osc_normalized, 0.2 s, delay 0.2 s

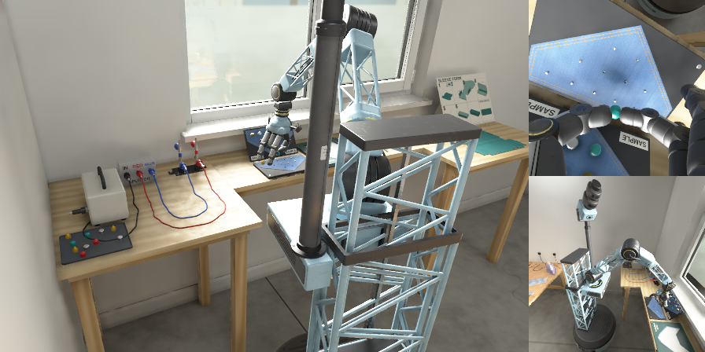R 736 -11 52, -3 6 -100, -54 84 6, 8, tips 0 -19 158, 30 95 177, 0 13 160, -30 95 177. Base. Camera -785 579 773, 84 -29 -46, -31 -95 3

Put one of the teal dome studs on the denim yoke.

[-0.002, 0.003, -0.071, 0.000, 0.000, 0.000, 1.00, 0.000, 0.000, 0.000, 0.000, 0.000, 0.000, 0.000, 0.000, 0.000, 0.000, 0.000, 0.000, 0.000, 0.000, 0.000]
